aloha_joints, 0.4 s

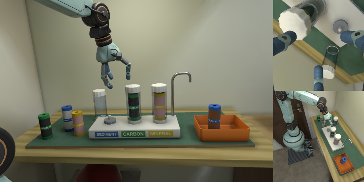R joints 36 -4 105 8 53 -131, 378 -252 255, 28 -17 -94, -3 98 -19, 79, tips 0 -47 147, 41 23 146, -41 24 146. Torso joints 255. Base. Camera -383 -359 385, 97 4 -23, 2 -100 -6
[0.628, -0.078, 1.831, 0.138, 0.930, -2.295, 0.55, 0.000, -0.047, 0.147, 0.041, 0.023, 0.146, -0.041, 0.024, 0.146, 0.255, 0.000, 0.000, 0.000]

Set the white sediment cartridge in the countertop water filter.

[0.398, -0.150, 1.923, 0.110, 0.895, -2.252, 0.56, 0.000, -0.047, 0.147, 0.042, 0.024, 0.146, -0.042, 0.024, 0.146, 0.255, 0.000, 0.000, 0.000]
